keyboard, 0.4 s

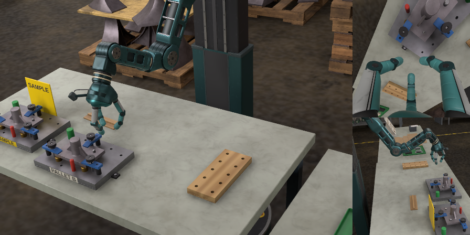R -297 894 1445, 0 100 0, 46 0 89, 43, tips 0 -30 153, 26 15 153, -26 15 153. Base. Camera 1080, -4 52 85, 100 8 0

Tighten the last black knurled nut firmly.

> d18 r9 s23 q3
